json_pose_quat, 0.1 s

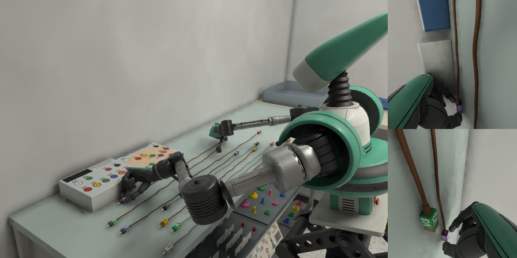R 656 -351 820, 2 -82 -57, 100 2 0, 11, tips 15 28 124, 15 64 125, 6 44 74, -10 40 66, -21 39 59. L 639 331 818, 18 80 -57, -98 21 -1, 10, tips 15 -28 124, 15 -65 126, 6 -42 73, -10 -40 66, -22 -39 60. Base. Camera -106 979 1419, 54 -77 -34, -81 -58 2
{"right": {"position": [0.656, -0.351, 0.820], "rotation": [0.333, 0.619, 0.634, -0.324], "gripper": 0.011, "thumb": [0.015, 0.028, 0.124], "index": [0.015, 0.064, 0.125], "middle": [0.006, 0.044, 0.074], "ring": [-0.010, 0.040, 0.066], "little": [-0.021, 0.039, 0.059]}, "left": {"position": [0.639, 0.331, 0.818], "rotation": [0.365, -0.556, 0.688, 0.288], "gripper": 0.010, "thumb": [0.015, -0.028, 0.124], "index": [0.015, -0.065, 0.126], "middle": [0.006, -0.042, 0.073], "ring": [-0.010, -0.040, 0.066], "little": [-0.022, -0.039, 0.060]}, "base": [0.000, 0.000, 0.000]}

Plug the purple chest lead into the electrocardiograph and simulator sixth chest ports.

{"right": {"position": [0.656, -0.351, 0.813], "rotation": [0.333, 0.619, 0.634, -0.323], "gripper": 0.006, "thumb": [0.015, 0.033, 0.124], "index": [0.015, 0.062, 0.125]}, "left": {"position": [0.642, 0.331, 0.811], "rotation": [0.364, -0.556, 0.689, 0.290], "gripper": 0.007, "thumb": [0.015, -0.031, 0.124], "index": [0.015, -0.060, 0.126], "middle": [0.006, -0.043, 0.074], "little": [-0.021, -0.039, 0.060]}}
